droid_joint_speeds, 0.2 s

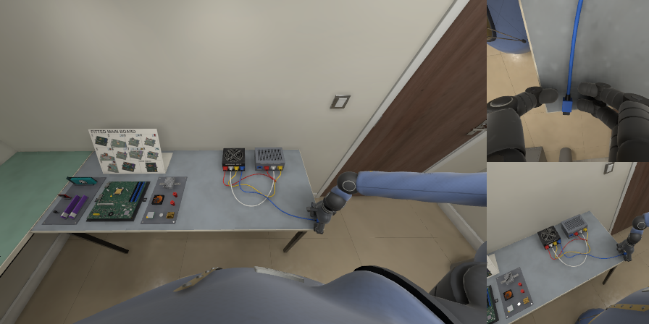R joints 66 67 -111 122 -55 -30 147, 445 -401 802, 2 0 -100, 98 -19 2, 30, tips 0 -27 158, 15 25 160, -15 25 160. Torso joints 888. Base. Camera 131 -10 1699, 64 0 -77, -1 -100 -1

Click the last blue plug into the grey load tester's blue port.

[-0.03, -0.01, 0.00, -0.02, 0.03, -0.01, -0.01, 0.82, 0.000, 0.009, 0.005, 0.000, -0.005, 0.003, 0.000, -0.007, 0.003, -0.001, 0.000, 0.000, 0.00]
